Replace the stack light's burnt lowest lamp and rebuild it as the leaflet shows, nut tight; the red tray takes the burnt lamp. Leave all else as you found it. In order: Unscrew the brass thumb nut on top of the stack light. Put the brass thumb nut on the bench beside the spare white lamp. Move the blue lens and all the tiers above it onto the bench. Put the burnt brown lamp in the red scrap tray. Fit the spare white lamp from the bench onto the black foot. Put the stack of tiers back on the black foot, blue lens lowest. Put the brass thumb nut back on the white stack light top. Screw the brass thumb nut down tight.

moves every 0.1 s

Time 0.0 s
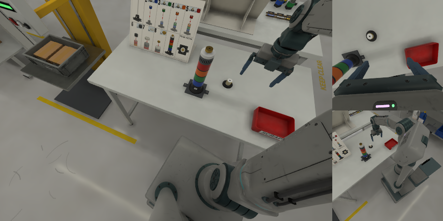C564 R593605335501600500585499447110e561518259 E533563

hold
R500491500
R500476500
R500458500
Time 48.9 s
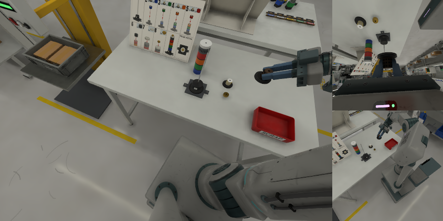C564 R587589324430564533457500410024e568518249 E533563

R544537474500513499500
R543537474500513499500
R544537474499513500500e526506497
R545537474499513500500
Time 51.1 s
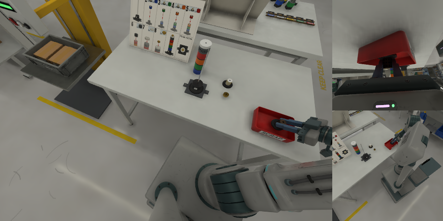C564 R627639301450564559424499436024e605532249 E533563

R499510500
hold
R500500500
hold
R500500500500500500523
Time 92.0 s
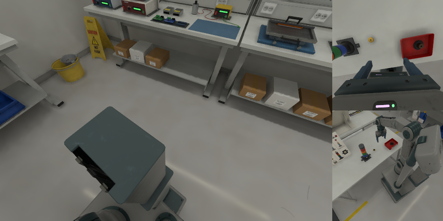C555 R406604142500600500417500556090e448519215 E357554

R497493506500508500500
hold
hold
hold
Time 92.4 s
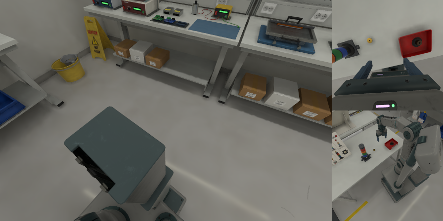C555 R406602143500600500420500560090e449519216 E357554

hold
hold
E509500
E526500
E550500
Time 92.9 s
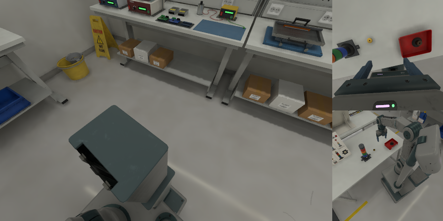C555 R403602146500600500422500562090e448519218 E359554

E576500
E600500
E623500
E642500
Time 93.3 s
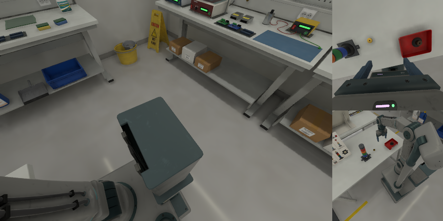C555 R378602196500600500456500590090e450519242 E384554

E659500
E672500
E681500
E686500
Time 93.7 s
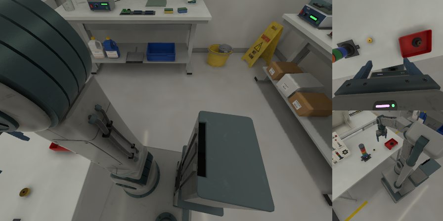C555 R389603285500600500526500597090e473519272 E425554

E686500
E683500
E675500
E663500
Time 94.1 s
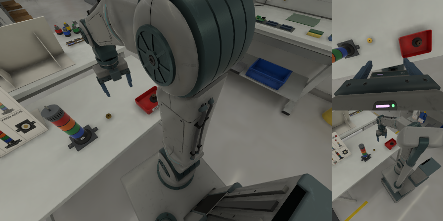C555 R461602347500600500586500551090e512519280 E469554

E647500
E628500
E606500
E582500
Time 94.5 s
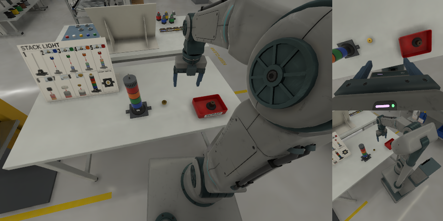C555 R529602351500600500600500500090e538519267 E500554

E556500
hold
hold
hold
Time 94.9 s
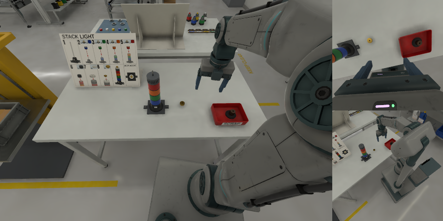C555 R546602346500600500599500486090e544519261 E509554

hold
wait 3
B499500500
B494500500
B487500500
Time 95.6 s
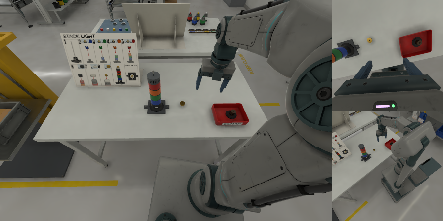C555 R547603345500600500599500485090e544519261 E509554

R500499499 B478500500
B470500501
B462500501
B455500501
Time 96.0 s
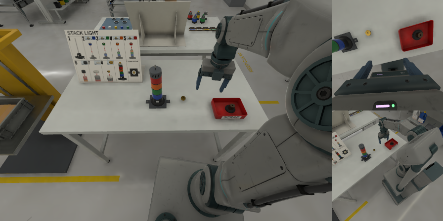C555 R547602345500600500599500485090e543519259 E509554

B448500501
B443500501
B438500501
B434500501
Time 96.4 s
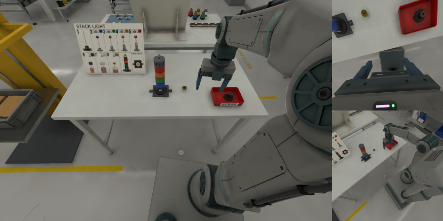C555 R547602345500600500599500485090e543519258 E509554

B430500501
B427500501
B426500501
B425500501
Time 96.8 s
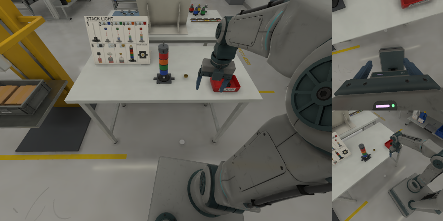C555 R547602346500600500599500485090e544519261 E509554

B426500501
B427500501
B429500501
B432500501
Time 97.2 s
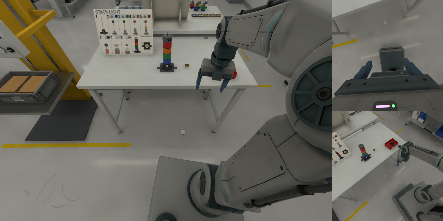C555 R547602345500600500599500485090e544519261 E509554

B436500501
B441500501
B446500501
B452500500
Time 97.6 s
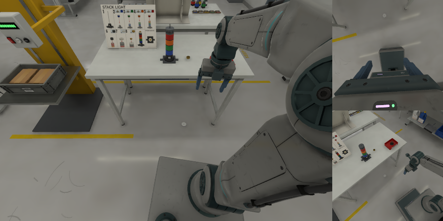C555 R547602346500600500599500485090e544519261 E509554

B459500500
B467500500
B475500500
B483500500
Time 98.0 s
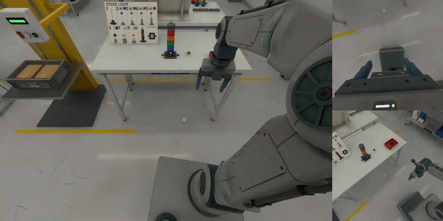C555 R547602346500600500599500485090e544519261 E509554

B491500500
hold
hold
hold
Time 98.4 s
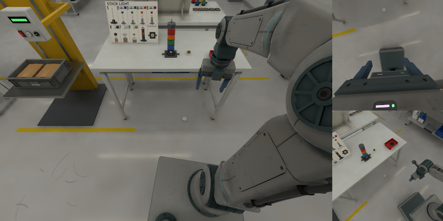C555 R547602345500600500599500485090e544519261 E509554

hold
hold
R500502500
R500506500e500506500
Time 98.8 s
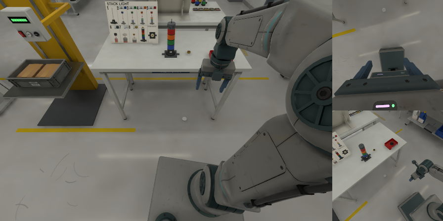C555 R547603345500600500599500485090e544519261 E509554

R500510500e500511500
R500513500e500515499
R500515500e500517499
R500520500e500520500
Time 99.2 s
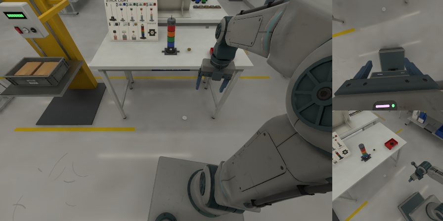C555 R547603345500600500599500486090e544519261 E509554

R500523500e500521501
R501526500e500521502
R501525500e500521501
R500524500e500521500
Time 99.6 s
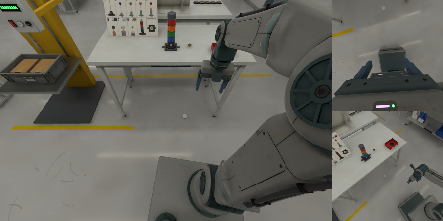C555 R547604346500600500599500485090e544519262 E509554

R500521500e500521500
R500521500e500521500
R500521500e500521500
R500521499e500521499
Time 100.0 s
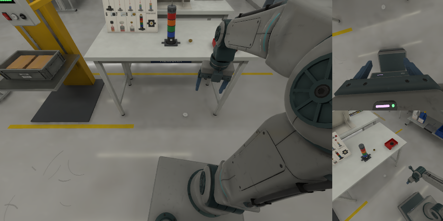C555 R547604346500600500599500485090e544518262 E509554

R500521499e500521499
R500520500e500521500
R500520500e500521500
R500520500e500521500
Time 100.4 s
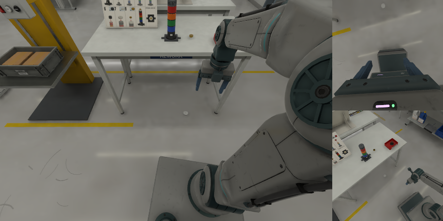C555 R547604345500600500599500485090e544518262 E509554

R500521500e500521500
R500521500e500521500
R500521500e500521500
R500520500e500521500
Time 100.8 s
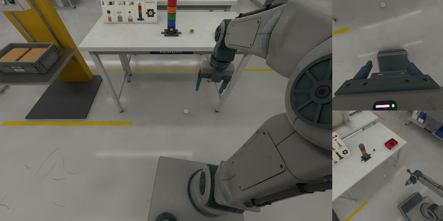C555 R547604345500600500599500485090e544519262 E509554

R500520500e500521500
R500520500e500521500
R500522500e500521500
R500522500e500521500
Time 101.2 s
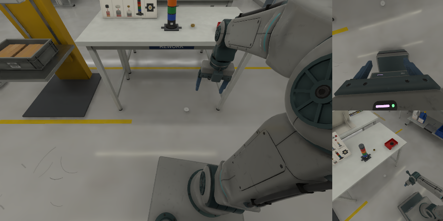C555 R547604345500600500599500485090e544518262 E509554

R500521500e500521500
R500521500e500521500
R500520500e500521500
R500521500e500521500
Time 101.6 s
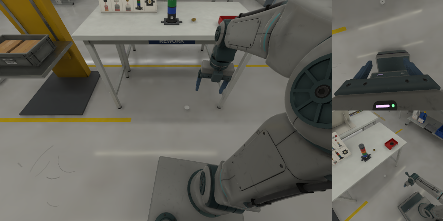C555 R547604345500600500599500485090e544519262 E509554

R500519500e500521499
R500521500e500521500
R500521500e500521500
R500521500e500521500
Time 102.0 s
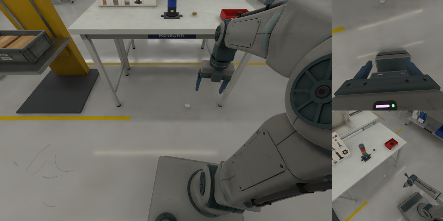C555 R547604345500600500599500486090e544518262 E509554

R500520500e500521500
R500520500e500521500
R501521500e500521500
R501521500e500521500
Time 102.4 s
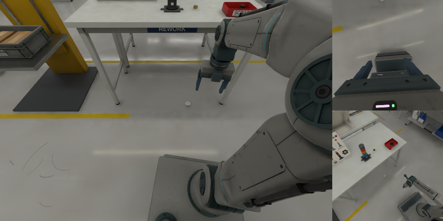C555 R547604346500600500599500485090e544518261 E509554

R500521500e500521500
R500519500e500521499
R500516500e500521498
R500512500e499518498
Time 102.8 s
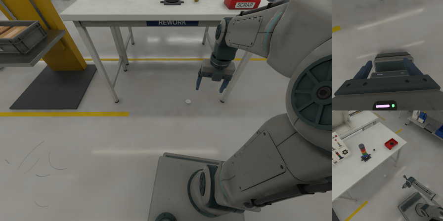C555 R547603345500600500599500485090e544518261 E509554

R499508500e499511499
R500504500e500504500
hold
hold
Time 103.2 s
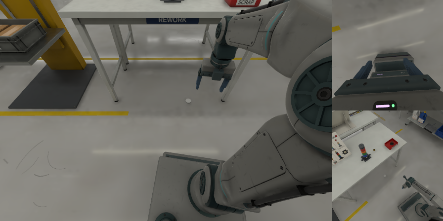C555 R547602345500600500599500485090e544519261 E509554

hold
B504500500
B514500500
B528500500
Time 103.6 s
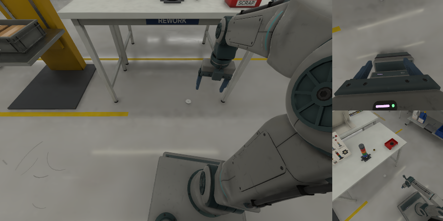C555 R547602346500600500599500485090e543519260 E509554

B541500500
B552500500
B559500500
B564500500
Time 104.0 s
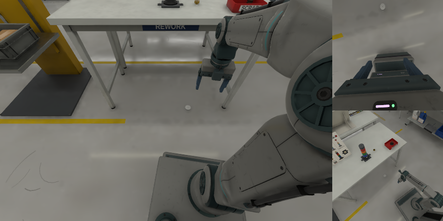C555 R547602345500600500599500485090e543519258 E509554

B564500500
B561500500
B555500500
B546500500
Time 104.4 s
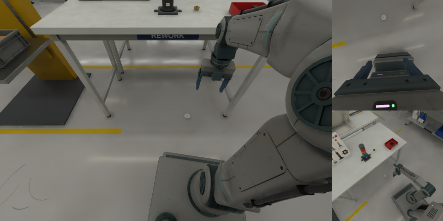C555 R547602345500600500599500485090e543519258 E509554

B534500500
B520500500
hold
hold
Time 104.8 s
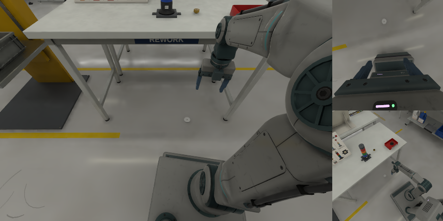C555 R547602345500600500599500485090e544519261 E509554

hold
hold
hold
R500514501500500500494
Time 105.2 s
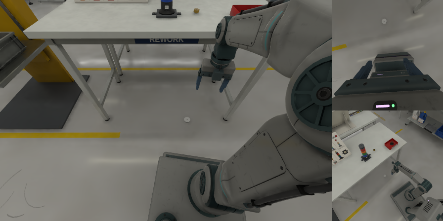C555 R547603346500600500599500485088e544519261 E509554

R500530502
R500547504
R500556505
R500562505
